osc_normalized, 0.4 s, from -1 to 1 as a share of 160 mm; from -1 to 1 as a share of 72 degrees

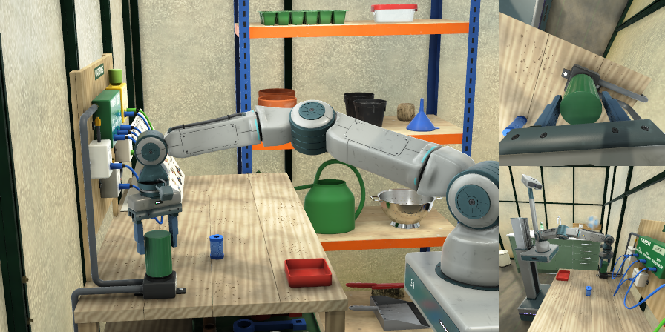R 702 -241 117, -1 -1 -100, 89 46 -1, 68. Base. Camera 578 1207 650, -6 -97 -24, -100 6 -2

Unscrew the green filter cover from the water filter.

[-0.003, 0.001, -0.002, -0.005, -0.009, -0.643, -0.24, 0.000, 0.000, 0.000]
